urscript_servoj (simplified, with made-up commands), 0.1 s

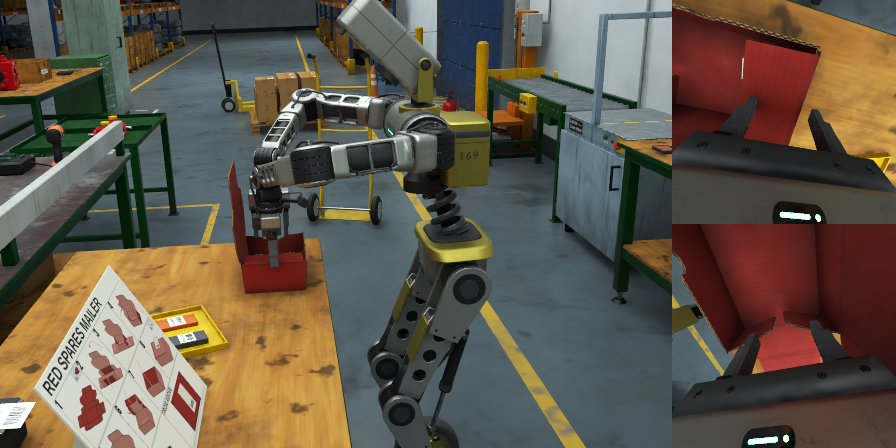R joints 96 33 -114 102 -89 69 -23, 430 -128 888, 1 1 -100, 100 1 1, 71. L joints 91 25 -107 98 90 -74 72, 422 69 889, -2 -1 -100, 1 100 -1, 72. Torso joints 424. Base. Camera 391 1756 1514, -7 -95 -31, -100 9 -3
right: servoj([1.6825, 0.5790, -1.9894, 1.7790, -1.5515, 1.1959, -0.4062])
right: rq_move(90)
left: servoj([1.5898, 0.4317, -1.8625, 1.7069, 1.5753, -1.2856, 1.2618])
left: rq_move(87)
set_torso([0.424])
set_base([0.000, 0.000, 0.0000])

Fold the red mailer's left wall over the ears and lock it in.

right: servoj([1.6662, 0.5778, -1.9992, 1.7649, -1.5575, 1.1870, -0.4155])
right: rq_move(88)
left: servoj([1.5733, 0.3882, -1.8745, 1.6212, 1.6574, -1.3039, 1.1918])
left: rq_move(108)
set_torso([0.421])
set_base([0.000, 0.000, 0.0002])
